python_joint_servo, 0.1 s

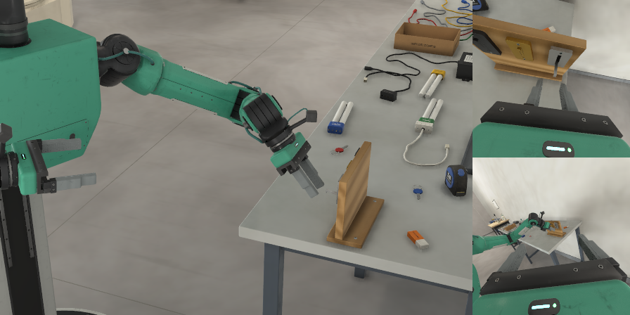R joints 26 17 0 138 -99 77 -4, 460 -98 1153, 35 93 -7, 93 -35 -13, 110. L joints 35 56 -27 119 -145 94 59, 605 413 960, 58 26 -77, 41 -91 1, 36. Torso joints 603. Base. Camera 1593 -782 1825, -64 62 -46, 69 72 1
right.servo_j([0.458, 0.296, 0.009, 2.403, -1.733, 1.337, -0.074])
right.gripper.move(0.110)
left.servo_j([0.607, 0.983, -0.475, 2.075, -2.533, 1.638, 1.021])
left.gripper.move(0.036)
torso.move(0.603)
base.move(0.000, 0.000, 0.000)

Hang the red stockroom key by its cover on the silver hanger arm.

left.servo_j([0.570, 1.037, -0.426, 2.144, -2.505, 1.710, 1.108])
left.gripper.move(0.044)
